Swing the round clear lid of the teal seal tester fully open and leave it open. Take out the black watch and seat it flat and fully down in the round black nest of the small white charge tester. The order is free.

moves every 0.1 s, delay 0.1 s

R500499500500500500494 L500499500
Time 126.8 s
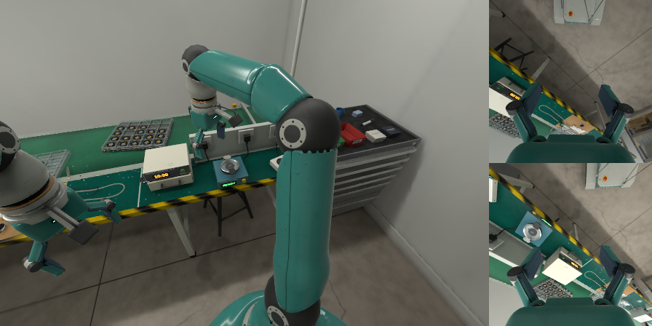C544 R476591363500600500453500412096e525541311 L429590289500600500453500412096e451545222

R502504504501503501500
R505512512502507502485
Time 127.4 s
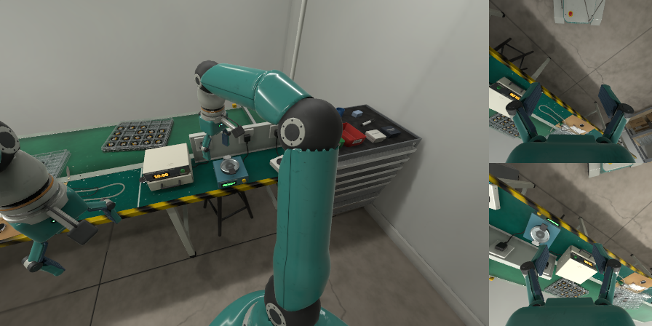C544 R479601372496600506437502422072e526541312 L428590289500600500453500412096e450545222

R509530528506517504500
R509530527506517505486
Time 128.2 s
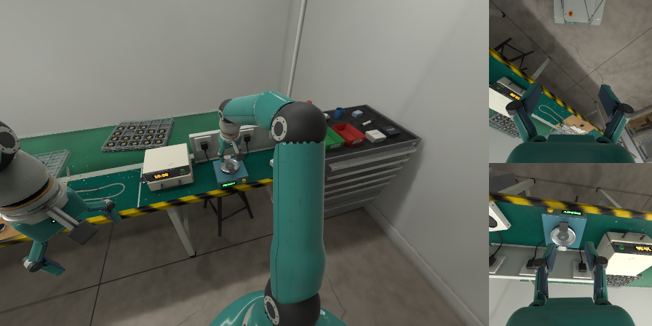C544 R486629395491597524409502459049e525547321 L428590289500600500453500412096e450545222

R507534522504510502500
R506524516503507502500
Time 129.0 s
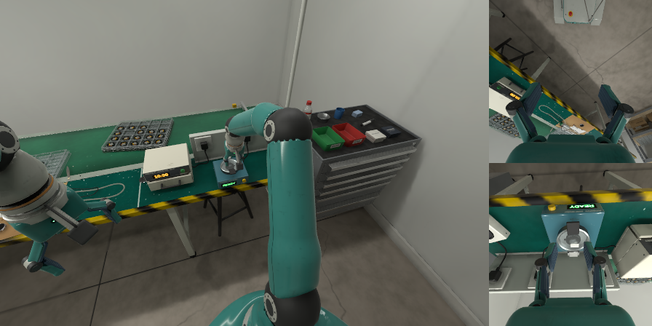C544 R489643404491595530404500471047e523554330 L429590289500600500453500412096e451545222

hold
hold
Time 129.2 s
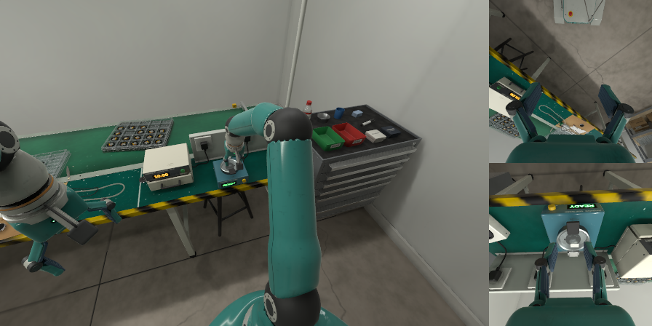C544 R489643404491595530404500471047e523554330 L429590289500600500453500412096e451545222

hold
R501498500
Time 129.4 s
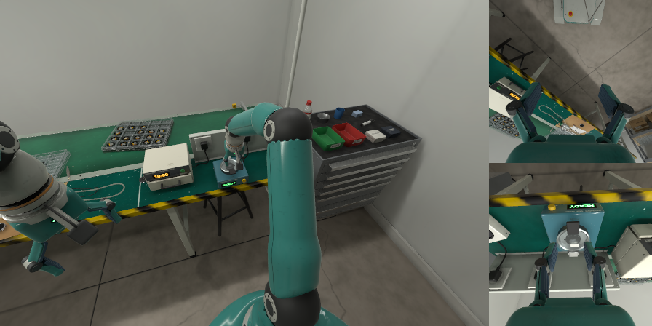C544 R489643404491595530404500471047e523554330 L429590289500600500453500412096e451545222

R501497500
hold
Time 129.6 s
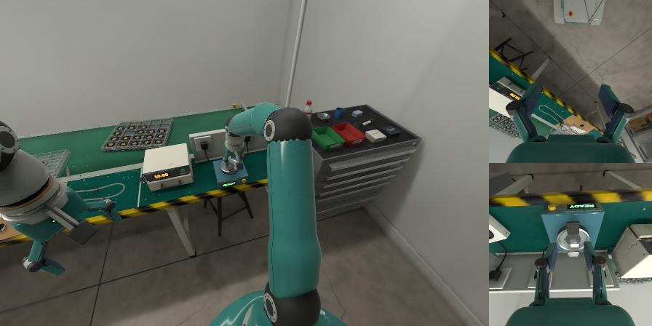C544 R489643404491595530404500471047e523554330 L429590289500600500453500412096e451545222

hold
R500501499
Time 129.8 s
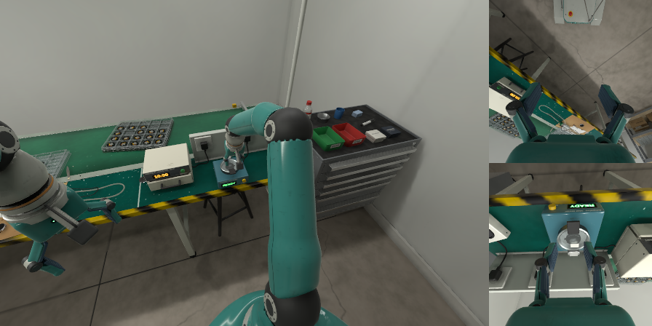C544 R489643404491595530404500471047e523554330 L429590289500600500453500412096e451545222

R499509498
R498518497
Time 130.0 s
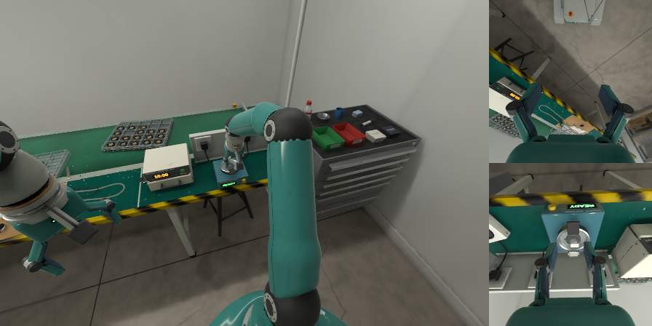C544 R489643404491595530404500471047e523554330 L429590289500600500453500412096e451545222

R498524496
R498525496
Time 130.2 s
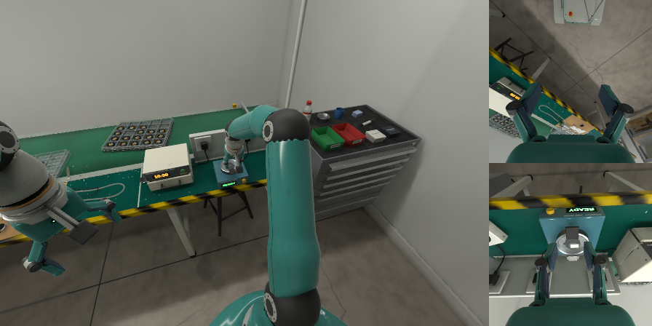C544 R488648403491595530404500471047e523555331 L429590289500600500453500412096e451545222

R499521497
R500515499
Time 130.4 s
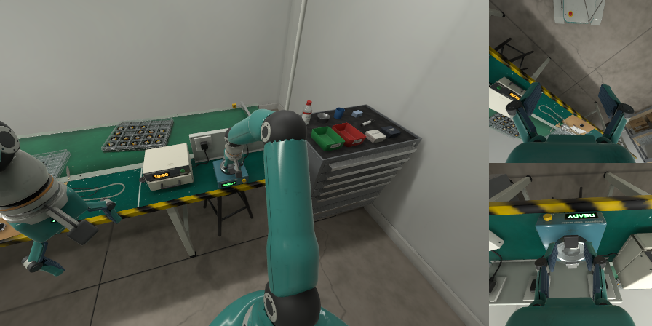C544 R488654402491595530404500471047e522557333 L429590289500600500453500412096e451545222

R500507500
hold
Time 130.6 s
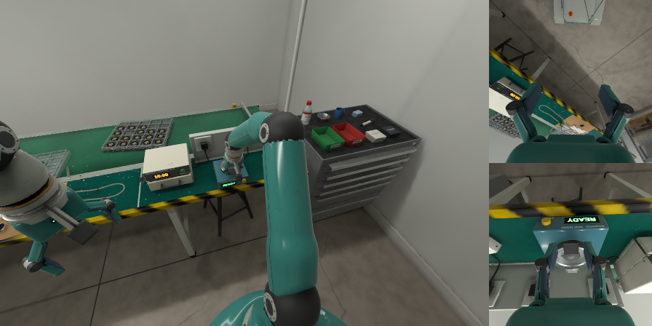C544 R488657402491595530404500471047e521559334 L429590289500600500453500412096e451545222

hold
R500498499500500500479
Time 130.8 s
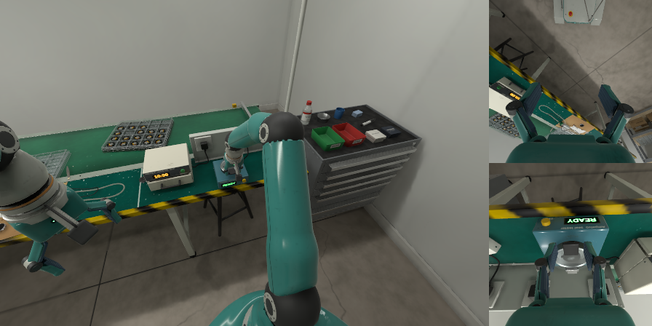C544 R488657402491595530404500471047e521559335 L429590289500600500453500412096e451545222

hold
R501499500
